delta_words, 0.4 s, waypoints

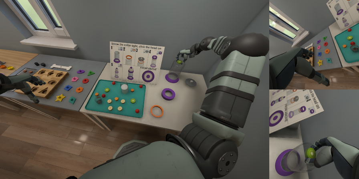R 344 428 573, -1 100 0, -47 0 88, 33, tips 13 17 105, 20 62 105, 5 63 105, -9 35 50. L -402 312 215, 0 100 0, 34 0 -94, 81, tips 13 10 103, 18 -89 104, 3 -89 105, -11 -90 102. Base. Head -20 54. Camera 612, 0 81 59, 100 0 0

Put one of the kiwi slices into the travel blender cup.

R up 6 open 2t500499500i500501500m500501500r500500501 L right 0
